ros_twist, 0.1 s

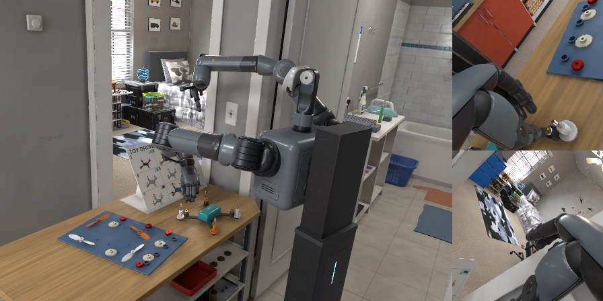R 685 -26 470, 24 -36 -90, 86 -36 37, 96, tips 17 -13 122, 29 106 123, 6 107 125, -18 107 121. L 474 157 108, 3 0 -100, 97 -22 3, 16, tips 16 -31 124, 25 -63 124, 6 -63 124, -13 -40 63. Base. Camera -689 1024 828, 70 -64 -32, -65 -75 8

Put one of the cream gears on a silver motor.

right_twist: {linear: {x: 0.000, y: 0.000, z: 0.000}, angular: {x: 0.00, y: 0.00, z: 0.00}}
right_gripper: {position: 0.096}
right_thumb: {thumb_x: 0.000, thumb_y: 0.000, thumb_z: 0.000}
right_index: {index_x: 0.000, index_y: 0.000, index_z: 0.000}
right_middle: {middle_x: 0.000, middle_y: 0.000, middle_z: 0.000}
right_ring: {ring_x: 0.000, ring_y: 0.000, ring_z: 0.000}
left_twist: {linear: {x: -0.008, y: -0.003, z: 0.006}, angular: {x: 0.00, y: 0.00, z: 0.00}}
left_gripper: {position: 0.016}
left_thumb: {thumb_x: 0.000, thumb_y: 0.000, thumb_z: 0.000}
left_index: {index_x: 0.000, index_y: 0.000, index_z: 0.000}
left_middle: {middle_x: 0.000, middle_y: 0.000, middle_z: 0.000}
left_ring: {ring_x: 0.000, ring_y: 0.000, ring_z: 0.000}
cmd_vel: {linear: {x: 0.000, y: 0.000}, angular: {z: 0.00}}
